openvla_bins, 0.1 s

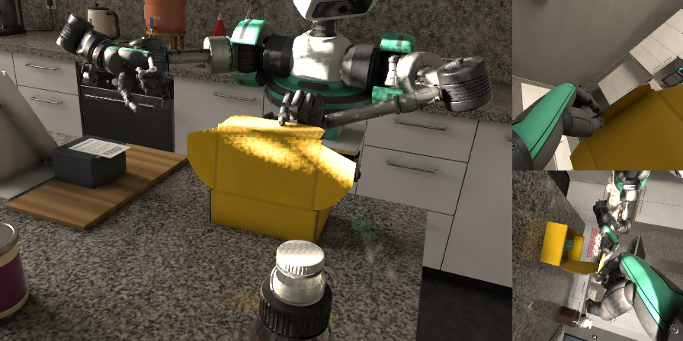R -204 -126 888, 36 81 -47, 90 -17 39, 23, tips 15 20 124, 15 73 125, 7 44 74, -10 40 66, -21 39 60. L 53 -82 867, -32 57 -76, 3 81 59, 0, tips 15 -44 123, 19 -58 126, 6 -44 64, -10 -41 58, -21 -41 52. Base. Camera 474, 5 -92 -40

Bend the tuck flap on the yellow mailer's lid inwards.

128 128 128 128 128 128 61 128 128 128 128 128 128 128 128 128 128 128 128 128 128 128 127 131 129 120 127 131 0 128 128 128 128 128 128 128 128 128 128 128 128 128 128 128 128 128 128
